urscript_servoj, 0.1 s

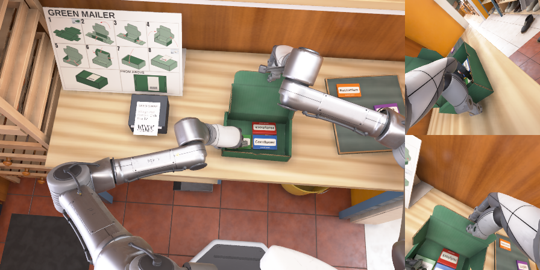R joints 63 32 -60 103 43 -86 80, 679 -12 230, -11 14 -98, 99 -2 -12, 0, tips 17 40 134, 24 54 135, 6 56 134, -11 55 132. L joints 37 49 -69 114 52 -36 -21, 530 87 23, 25 -8 -97, -5 99 -10, 49, tips 11 -6 134, 16 -96 135, 7 -47 80, -11 -44 71. Torso joints 818. Base. Camera 128 144 1246, 33 3 -94, 7 -100 -1
servoj([1.1000, 0.5582, -1.0443, 1.7982, 0.7481, -1.4973, 1.3977]) # right
rq_move(255) # right
set_thumb([0.017, 0.040, 0.134]) # right
set_index([0.024, 0.054, 0.135]) # right
set_middle([0.006, 0.056, 0.134]) # right
set_ring([-0.011, 0.055, 0.132]) # right
servoj([0.6440, 0.8587, -1.2030, 1.9945, 0.8994, -0.6254, -0.3612]) # left
rq_move(135) # left
set_thumb([0.011, -0.006, 0.134]) # left
set_index([0.016, -0.096, 0.135]) # left
set_middle([0.007, -0.047, 0.080]) # left
set_ring([-0.011, -0.044, 0.071]) # left
set_torso([0.818])
set_base([0.000, 0.000, 0.0000])

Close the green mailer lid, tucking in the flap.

servoj([1.0884, 0.5651, -1.0517, 1.8233, 0.7060, -1.4912, 1.4131]) # right
rq_move(254) # right
set_thumb([0.018, 0.055, 0.129]) # right
set_index([0.022, 0.043, 0.131]) # right
set_middle([0.006, 0.055, 0.133]) # right
set_ring([-0.011, 0.051, 0.130]) # right
servoj([0.6459, 0.8505, -1.2085, 1.9858, 0.8872, -0.6460, -0.3532]) # left
rq_move(141) # left
set_thumb([0.011, -0.005, 0.134]) # left
set_index([0.018, -0.090, 0.136]) # left
set_ring([-0.011, -0.043, 0.071]) # left
set_base([0.000, 0.000, -0.0002])
